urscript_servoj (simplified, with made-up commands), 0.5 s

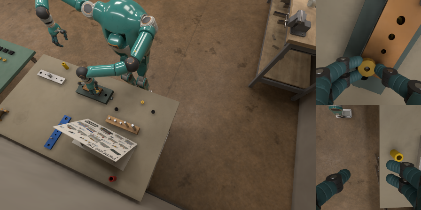R joints 69 116 -43 131 116 -87 39, 294 -372 1068, 1 0 -100, 100 0 1, 53, tips 0 -36 145, 12 34 146, -12 34 146. L joints 95 28 -70 71 -93 91 -95, 524 3 937, -1 0 -100, -93 -38 1, 16, tips 0 17 145, 12 -16 146, -12 -16 146. Torso joints 471. Base. Camera 879 661 1983, -36 -17 -92, -38 93 -2
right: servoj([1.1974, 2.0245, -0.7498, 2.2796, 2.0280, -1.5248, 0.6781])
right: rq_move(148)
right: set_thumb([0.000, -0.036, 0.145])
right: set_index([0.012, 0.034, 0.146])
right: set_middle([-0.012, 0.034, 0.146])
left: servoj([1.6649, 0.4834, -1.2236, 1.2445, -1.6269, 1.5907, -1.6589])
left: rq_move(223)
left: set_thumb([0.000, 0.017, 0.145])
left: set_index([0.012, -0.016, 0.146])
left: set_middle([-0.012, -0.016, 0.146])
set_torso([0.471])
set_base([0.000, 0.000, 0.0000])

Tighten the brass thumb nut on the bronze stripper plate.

right: rq_move(147)
right: set_index([0.012, 0.035, 0.146])
right: set_middle([-0.012, 0.035, 0.146])
left: servoj([1.6664, 0.4818, -1.2233, 1.2383, -1.6260, 1.5911, -1.6282])
left: rq_move(250)
left: set_thumb([0.000, 0.018, 0.145])
left: set_index([0.012, -0.015, 0.146])
left: set_middle([-0.012, -0.015, 0.146])
